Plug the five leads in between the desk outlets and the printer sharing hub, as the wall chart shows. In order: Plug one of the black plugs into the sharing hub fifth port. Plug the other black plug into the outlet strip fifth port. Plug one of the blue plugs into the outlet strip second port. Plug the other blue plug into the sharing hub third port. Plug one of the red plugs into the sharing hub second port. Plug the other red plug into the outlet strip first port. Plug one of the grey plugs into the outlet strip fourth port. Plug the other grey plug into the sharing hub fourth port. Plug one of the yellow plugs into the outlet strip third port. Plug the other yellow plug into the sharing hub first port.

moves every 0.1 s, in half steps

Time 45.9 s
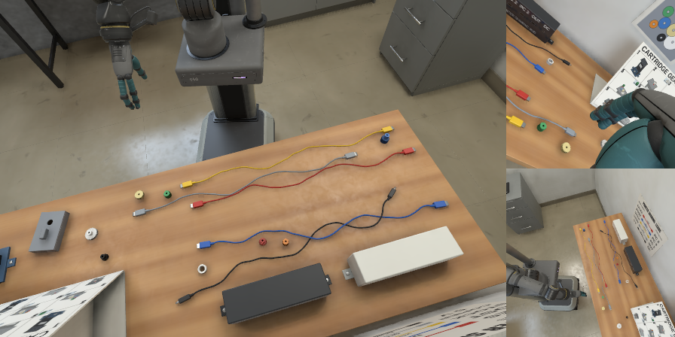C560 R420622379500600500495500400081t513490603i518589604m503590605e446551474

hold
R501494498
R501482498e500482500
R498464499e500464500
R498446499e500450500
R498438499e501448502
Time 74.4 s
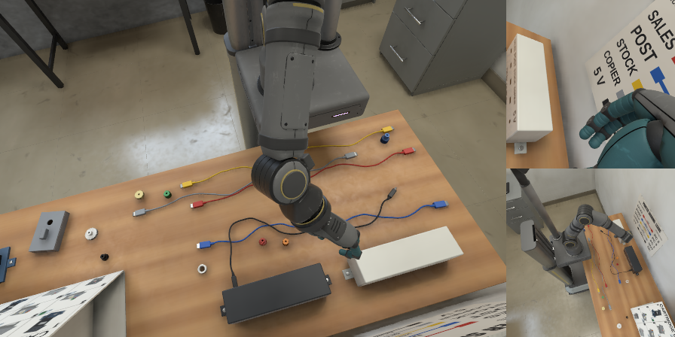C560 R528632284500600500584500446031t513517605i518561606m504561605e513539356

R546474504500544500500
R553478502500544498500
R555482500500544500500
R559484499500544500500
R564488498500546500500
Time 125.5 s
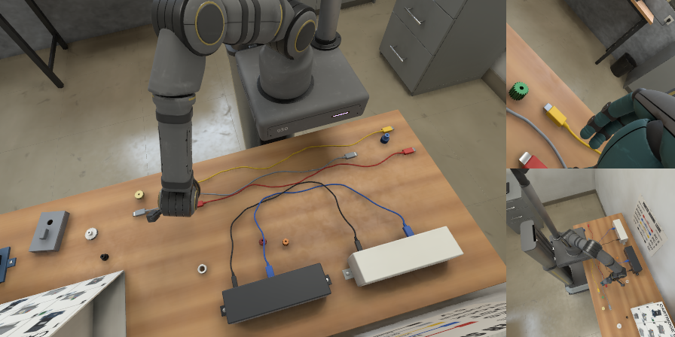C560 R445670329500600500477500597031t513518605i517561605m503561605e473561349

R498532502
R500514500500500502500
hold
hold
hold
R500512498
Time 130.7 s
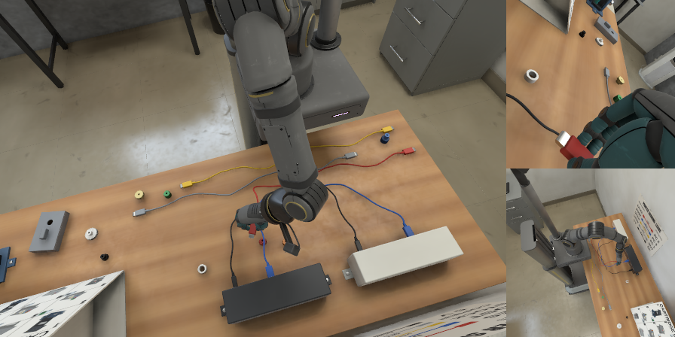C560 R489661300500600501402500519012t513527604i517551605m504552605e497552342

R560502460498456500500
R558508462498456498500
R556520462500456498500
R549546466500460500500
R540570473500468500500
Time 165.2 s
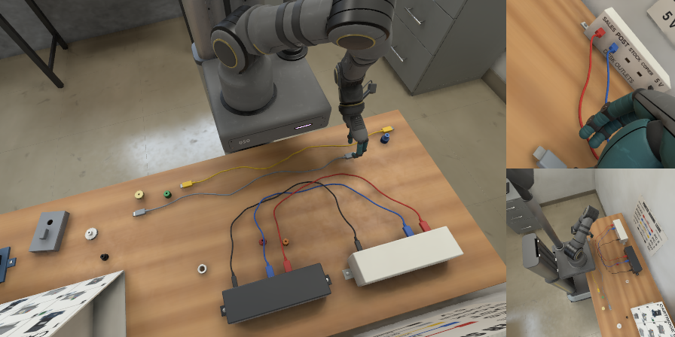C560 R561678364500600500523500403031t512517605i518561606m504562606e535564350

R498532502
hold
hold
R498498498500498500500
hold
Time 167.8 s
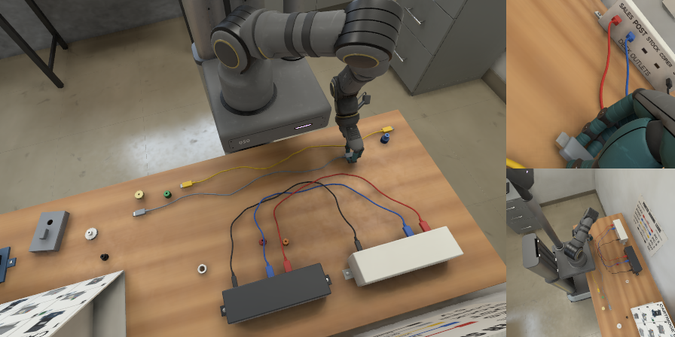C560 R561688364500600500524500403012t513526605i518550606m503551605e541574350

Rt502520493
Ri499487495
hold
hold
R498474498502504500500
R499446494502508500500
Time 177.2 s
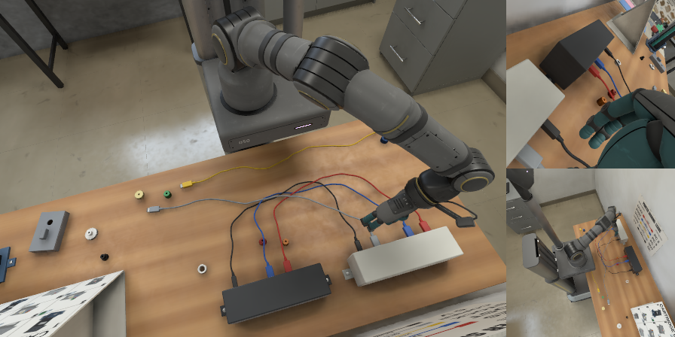C560 R561663301500600500402500479031t512518604i518561605m504561605e523575331

hold
hold
R473502505502510500500
R443504510502518500500
R406506515502530500500
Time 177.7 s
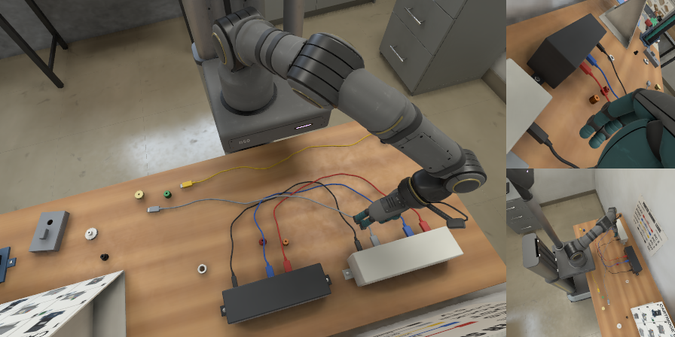C560 R556663302500600501401500486031t512518604i518562605m504561605e521573330

R385506520500536500500
R372506521500542500500
R368506523500542500500
R366508522502544502500
R365508524502544502500
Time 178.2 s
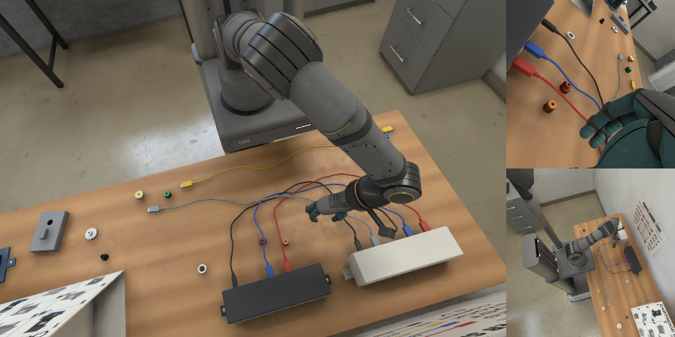C560 R528665306500600500401500516031t512518604i518562605m504562605e505563328

R367506524502544502500
R367506524500544500500
R367504524502544500500
R366504522502544500500
R368504523502542500500
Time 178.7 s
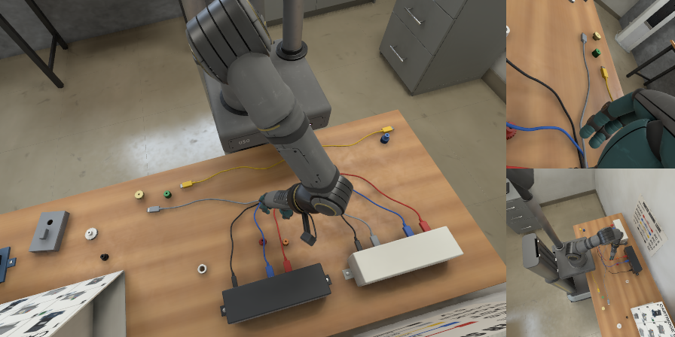C560 R499666311500600501412500548031t512518604i518562605m504562605e489556329

R368506523500542502500
R369506525500542502500
R369506525500542502500
R368506523500542500500
R368506523502542500500
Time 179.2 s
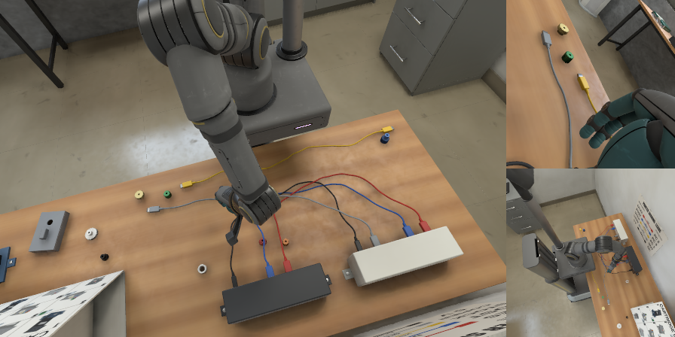C560 R470667316500600500432500573031t512518604i518562605m504562605e474553334

R368504523502542500500
R370504523500542502500
R370504523500542502500
R367504524500540502500
R367500524500542500500
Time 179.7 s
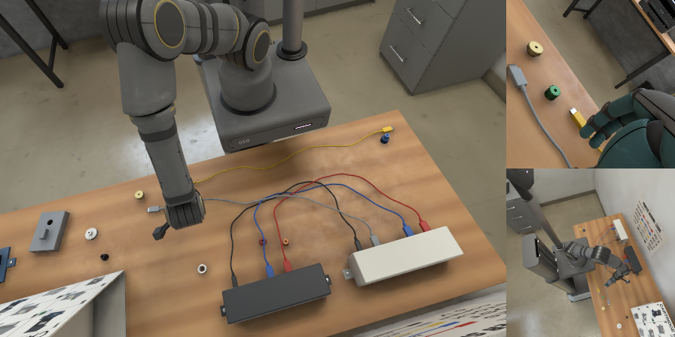C560 R441669321500600501458499591031t512518604i518562605m504562605e460555338

R370496523500542500500
R372498521500544502500
R380508521500542502500
R403538519500536502500
R430564514500526502500
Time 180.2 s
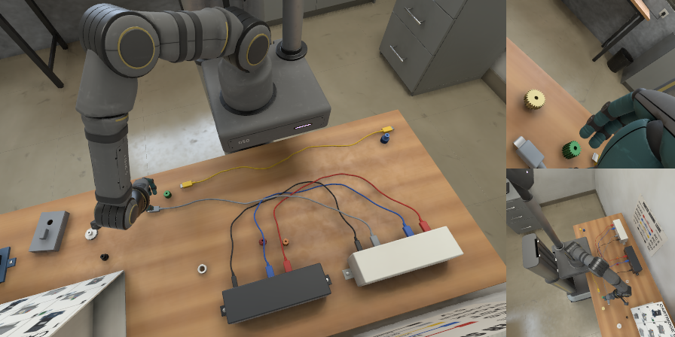C560 R415672326500600501488499599031t512518604i518562605m504562605e447562342

R460570509
R481556503500506502500
R496532501
hold
hold
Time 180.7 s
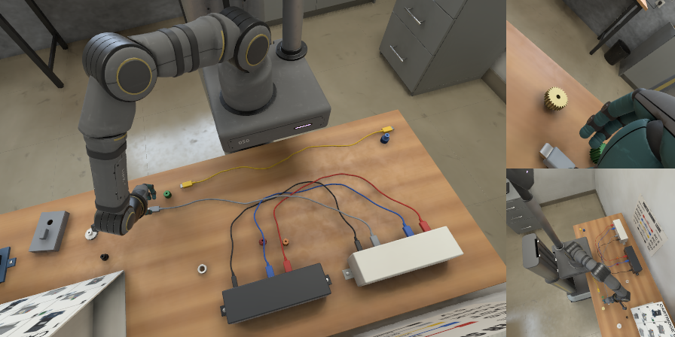C560 R412681327500600501493499600031t512518604i518562605m504562605e443572340

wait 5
R502500498
hold
hold
R502512498
R502524498
R502532498
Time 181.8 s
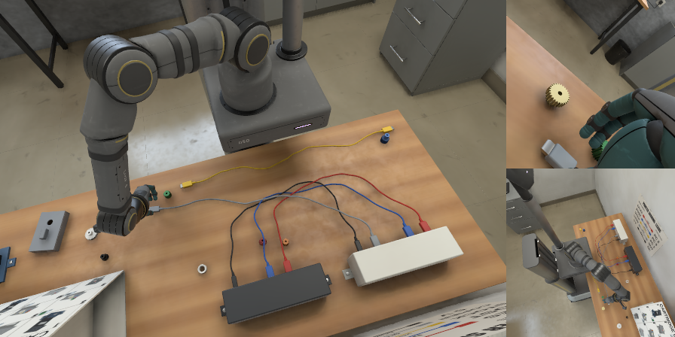C560 R412683326499600501493499600031t512518604i518562605m504562605e443574339

R500532498
R500526498
R500520498
hold
hold
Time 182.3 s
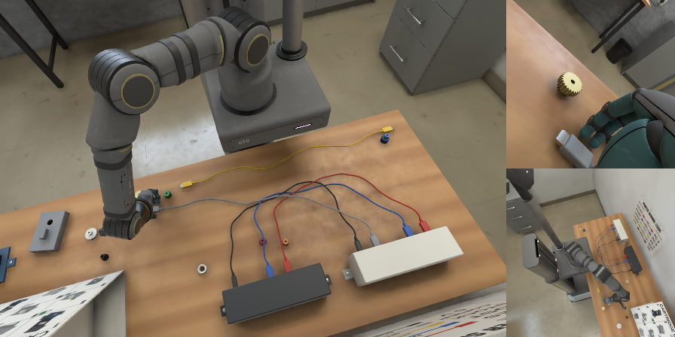C560 R412688326499600501493499600031t512518604i518562605m504562605e442578338

R500502500
Rt501505500i500494500m500495500
hold
Ri500494500m500495500
Rt500505500i500494500m500495500
Rt500505500i500494500m500495500
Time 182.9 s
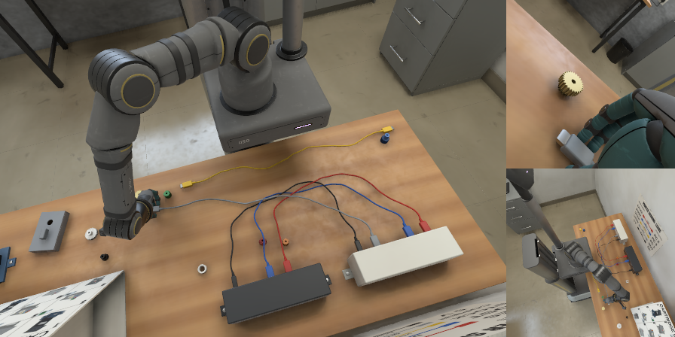C560 R412688326499600500493500600022t512521605i518555606m504555605e442578338

Rt500505500i500494500m500495500
Rt500506500i500494500m500495500
Rt500507500i500494500m500495500
Rt500503499i499498499m500495499
Rt501508498i499495498m500499499
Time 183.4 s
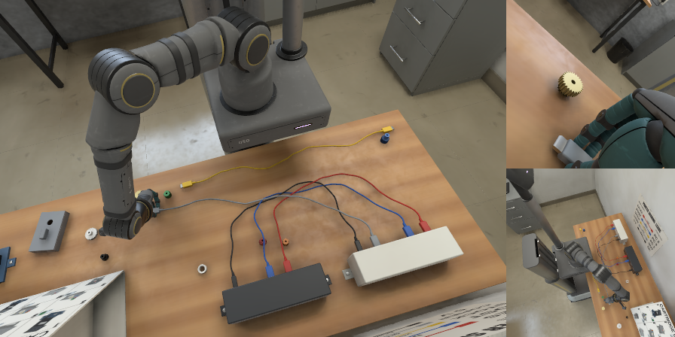C560 R412688326499600500493500600014t512522606i518548606m504549606e442578338

Rt501515495i499492496m500498498
R502502500t502522493i499488496m500496498
Rm500495498
Ri499487495
hold
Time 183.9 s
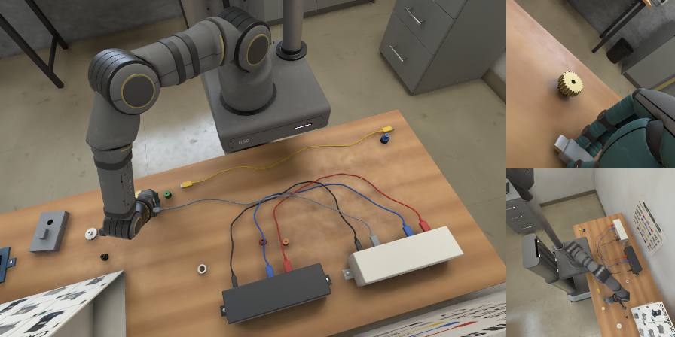C560 R412688326499600501493499600012t512524605i517548606m504550605e442578338

hold
R502476498500498498500
R507448495500494498500
R516418489500482498500
R528406483500472498500
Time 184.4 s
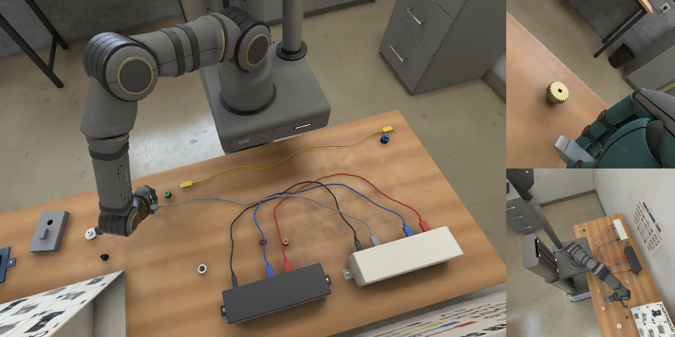C560 R414679325500600500486500599012t512524605i517548606m504549605e444572339

R537416476500462500500
R541434475500458500500
R544450473500456500500
R546460472500456498500
R549464468500458500500
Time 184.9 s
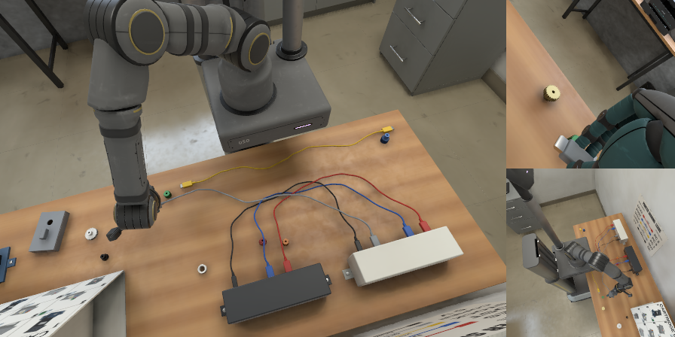C560 R423666319500600500456500590012t512524605i517548606m504549605e453557341

R553468467500458500500
R559472464502458500500
R564476461502456498500
R571480456500456498500
R574484453500456500500
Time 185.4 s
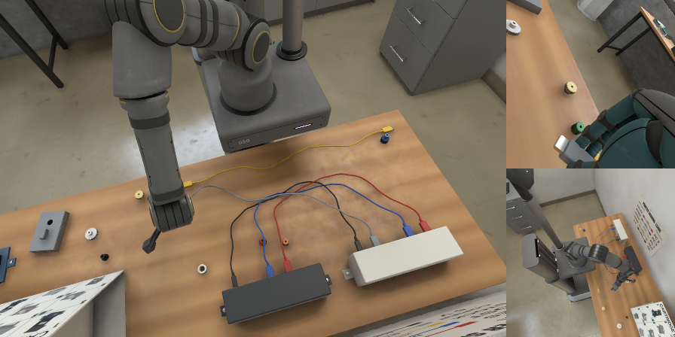C560 R437660311501600500429500570012t512524605i517548606m504549605e461551341

R574490453500456500500
R574498453500458500500
R574502453500458498500
R576506453500456500500
R578510453500456500500
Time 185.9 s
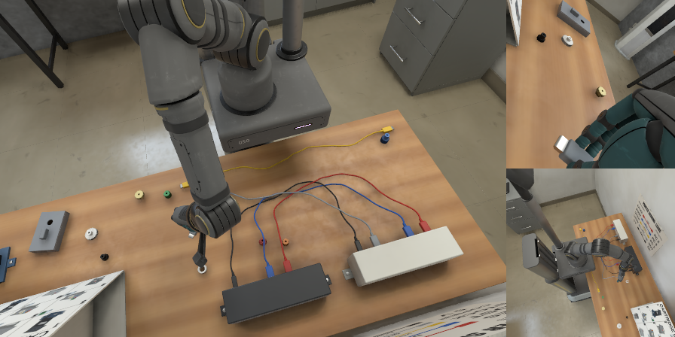C560 R453660301500600501410500543012t512524605i517548606m504549605e469550338

R578510453498456500500
R576510453498456498500
R573506454498456498500
R569504456500456500500
R564502459500456500500
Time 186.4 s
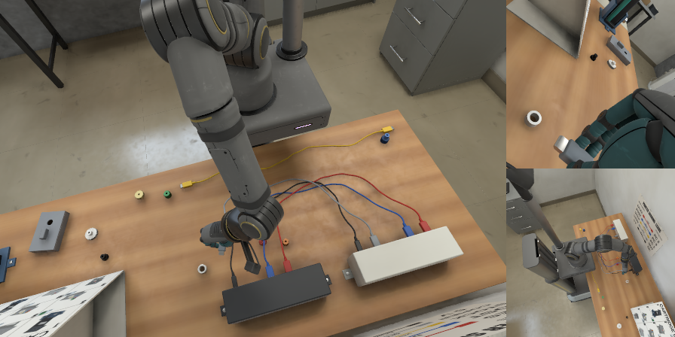C560 R470662291500600501401500511012t512524605i517548606m504549605e475552334

R562506461500456500500
R557516464498458500500
R550544469498464500500
R541570475500472500500
R526578480500482500500
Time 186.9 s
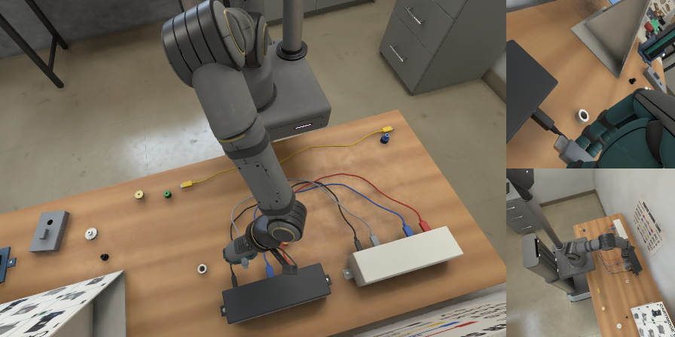C560 R481670284500600501401500483012t512524605i517548606m504549605e481558329

R515570486
R506550487
R503532486
R502516488
hold
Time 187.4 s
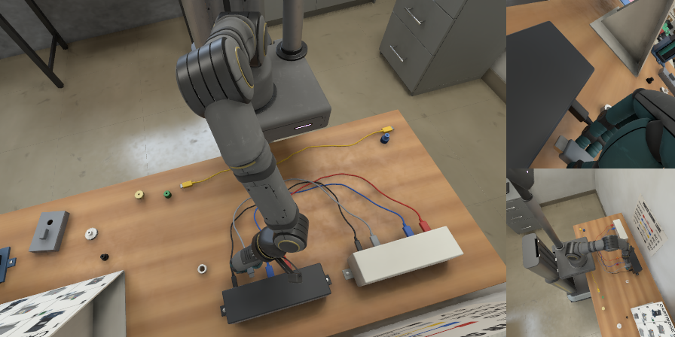C560 R483679281500600501402500481012t512524605i517548606m504549605e483567323

hold
hold
R499500492500498500500
R501500482
R502500480
R503500482
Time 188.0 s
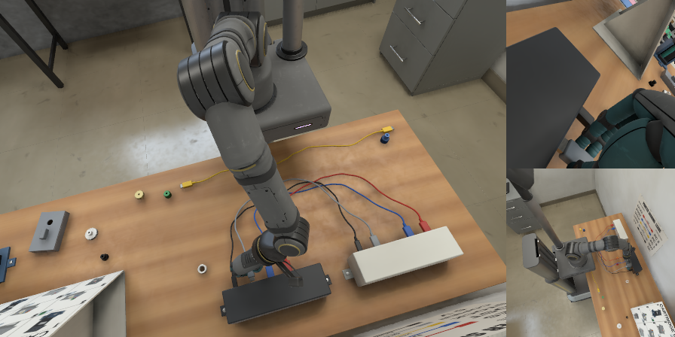C560 R483679279500600500402500480012t512524605i517548606m504549605e483568323

R502500488
R504498491
R505496495
R507496497
R509496498
